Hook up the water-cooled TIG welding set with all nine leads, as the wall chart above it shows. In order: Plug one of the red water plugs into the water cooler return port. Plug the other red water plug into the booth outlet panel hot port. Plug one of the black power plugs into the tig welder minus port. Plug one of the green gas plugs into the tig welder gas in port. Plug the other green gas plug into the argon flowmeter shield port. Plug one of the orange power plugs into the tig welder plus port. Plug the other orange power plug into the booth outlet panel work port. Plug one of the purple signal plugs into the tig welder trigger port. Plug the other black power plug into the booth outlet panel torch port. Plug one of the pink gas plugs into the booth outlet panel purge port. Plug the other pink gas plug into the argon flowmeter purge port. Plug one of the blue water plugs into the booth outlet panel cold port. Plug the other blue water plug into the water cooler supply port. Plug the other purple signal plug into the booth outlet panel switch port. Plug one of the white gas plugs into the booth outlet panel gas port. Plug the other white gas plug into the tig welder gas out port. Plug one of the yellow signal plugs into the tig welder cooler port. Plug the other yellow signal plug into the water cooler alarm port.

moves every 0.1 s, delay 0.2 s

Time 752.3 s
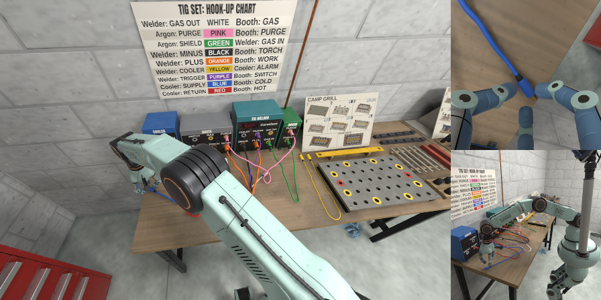C546 R419656344494600503400494496026t500479646i518511646m481511647e489566292 E492546

R511524504
R505521502
R501516501
R500511500501499500500
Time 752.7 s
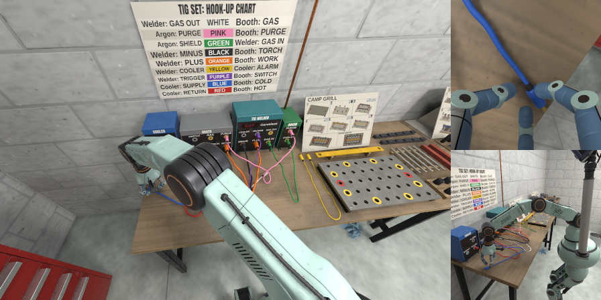C546 R423663345494600503400494496026t500479646i518511646m481511647e489568294 E492546

R500505500
R500501500500500500500
R500501500
Rt500499501
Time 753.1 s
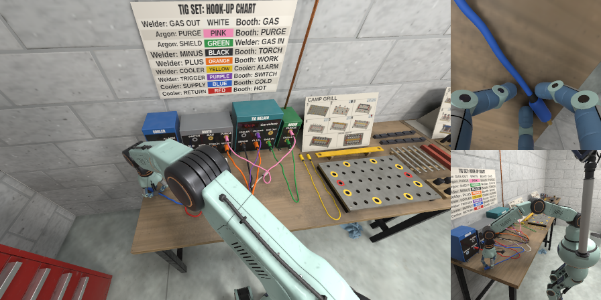C546 R423667345494600503400494495025t500480646i518511646m481511647e489569294 E492546

Rt500503501i496498500m505497500
R501501498501500501500t500504501
R501501497501500503500t500505500i496498500
R500502497502500505500t500505500i496497500m505497500
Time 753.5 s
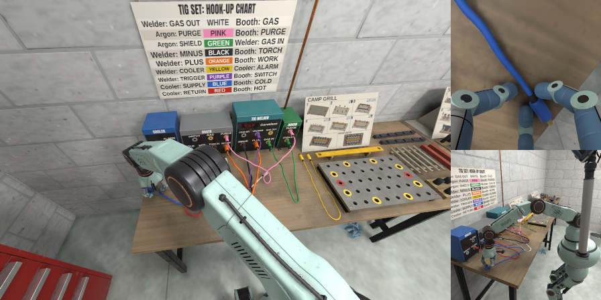C546 R423667345493600504400494495020t500482647i516509647m484509647e489568294 E492546

R500503498503500506500t500505500i498499500m501500500
R500502498503500505500i501500500
R500503499502500504500t500504501i501500500
Rt500504500m501500499
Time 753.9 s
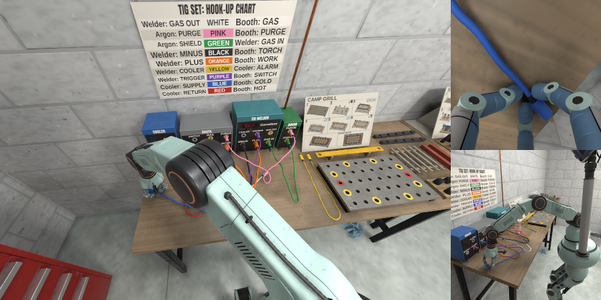C546 R423667344486599507401487495014t500488646i514509647m485508648e491563293 E492546

Rt500504500
Rt500504500
Rt500504501
Rt500504501
